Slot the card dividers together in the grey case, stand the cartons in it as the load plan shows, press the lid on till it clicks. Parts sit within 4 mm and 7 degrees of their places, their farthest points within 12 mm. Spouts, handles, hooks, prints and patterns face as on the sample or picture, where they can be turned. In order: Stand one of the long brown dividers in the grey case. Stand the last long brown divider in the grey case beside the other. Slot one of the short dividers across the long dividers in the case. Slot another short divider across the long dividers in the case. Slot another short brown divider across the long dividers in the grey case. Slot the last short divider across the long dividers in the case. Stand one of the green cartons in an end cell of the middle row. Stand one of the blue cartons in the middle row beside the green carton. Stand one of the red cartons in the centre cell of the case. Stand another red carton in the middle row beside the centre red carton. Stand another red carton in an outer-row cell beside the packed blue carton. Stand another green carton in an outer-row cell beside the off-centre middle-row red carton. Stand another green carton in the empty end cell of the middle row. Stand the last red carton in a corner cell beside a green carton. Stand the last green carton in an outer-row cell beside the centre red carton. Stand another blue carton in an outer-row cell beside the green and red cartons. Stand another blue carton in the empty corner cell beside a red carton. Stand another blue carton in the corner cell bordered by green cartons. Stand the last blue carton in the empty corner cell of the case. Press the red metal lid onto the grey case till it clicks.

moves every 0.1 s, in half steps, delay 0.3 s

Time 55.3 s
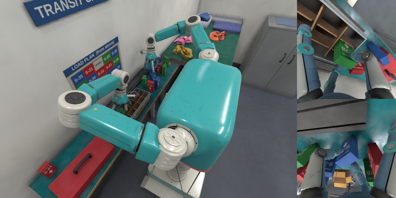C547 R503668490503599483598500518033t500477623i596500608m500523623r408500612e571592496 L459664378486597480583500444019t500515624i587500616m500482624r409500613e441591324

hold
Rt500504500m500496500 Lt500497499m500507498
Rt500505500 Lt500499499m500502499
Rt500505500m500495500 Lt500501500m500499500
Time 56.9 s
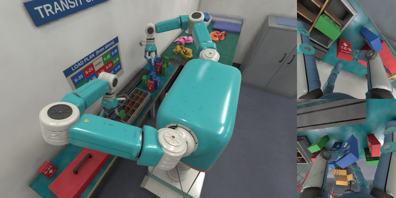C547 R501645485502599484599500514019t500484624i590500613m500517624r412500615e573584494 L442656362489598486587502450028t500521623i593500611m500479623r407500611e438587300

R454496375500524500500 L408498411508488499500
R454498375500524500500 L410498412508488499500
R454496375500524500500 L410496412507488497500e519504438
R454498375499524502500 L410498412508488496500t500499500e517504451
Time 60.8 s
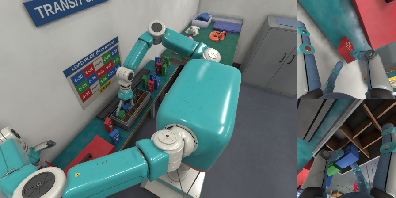C547 R466667389493599484588499453024t500482624i588500615m500519624r413500616e509584450 L382661305499600501597501476026t500520623i594500611m500480623r407500612e443596265

R512416511500510500500i506500496m500499499r495500496
R530430541501532498500i506500495r495500496
R548460571503554495500m500499500
R564482594505570496500i502500498
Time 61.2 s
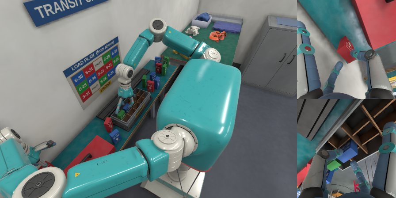C547 R467655391492599485587499450027t500480624i592500612m500520623r411500614e513576452 L382661305499600501597501476026t500520623i594500611m500480623r407500612e443596265

R570492603504578498500i503500497r497500497
R572496607503582500500r497500497
R573498608503584500500r495500495e589462548
R573498608502584501500r493500494e594468544
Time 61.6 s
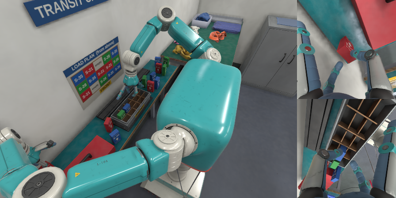C547 R479650410489599492553499415026t500480624i594500611m500520623r409500613e528565463 L382661305499600501597501476026t500520623i594500611m500480623r407500612e443596265

R573502605500582503500e594482544
R565524595501572506500r497500497
R554546580501560506500r499500499
R532550549500538503500
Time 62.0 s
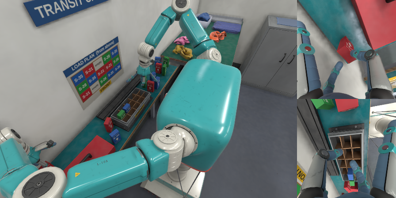C547 R493650431486599501500501400026t500480624i594500610m500519623r406500611e548558474 L382661305499600501597501476026t500520623i594500611m500480623r407500612e443596265

R513540519502516501500
R505520503e490520510
R503504500e497510508 L501498498
R502498501500500500500
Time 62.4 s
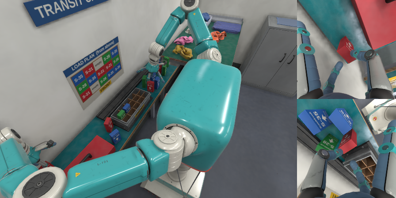C547 R502660446484598506464500407026t500480624i594500611m500519623r404500609e554562479 L383661305499600501597501476026t500520623i594500611m500480623r407500612e443596265

hold
hold
R501498498
R501502498500502500500t500496499m500504500
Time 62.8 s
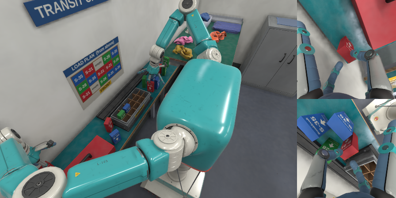C547 R502661446484598507463500407026t500480624i594500610m500519623r404500608e553564480 L382661305499600501597501476026t500520623i594500611m500480623r407500612e443596265

R502508497498502499500e494512505
R501516496498502499500e497536522
R501520498t500499500e501564537
R502520501e507576542
